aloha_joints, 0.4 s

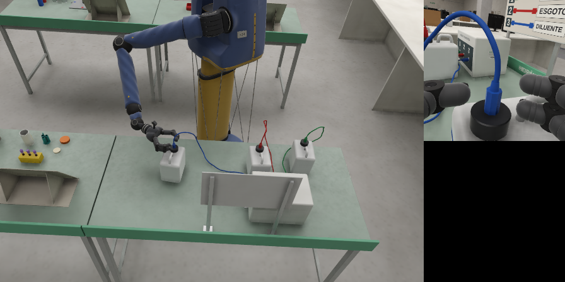R joints 112 128 -141 102 6 44 144, 442 -742 209, 92 39 -6, 39 -92 7, 48, tips 0 -36 159, 15 34 160, -15 35 160. Torso joints 932. Base. Camera 1557 -1356 1577, -54 43 -73, 58 81 5
[1.951, 2.242, -2.468, 1.778, 0.098, 0.759, 2.518, 0.32, 0.000, -0.036, 0.159, 0.015, 0.034, 0.160, -0.015, 0.035, 0.160, 0.932, 0.000, 0.000, 0.000]

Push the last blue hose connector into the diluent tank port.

[1.825, 2.326, -2.346, 1.783, 0.082, 0.871, 2.531, 0.32, 0.000, -0.036, 0.159, 0.015, 0.035, 0.160, -0.015, 0.035, 0.160, 0.932, 0.000, 0.000, 0.000]
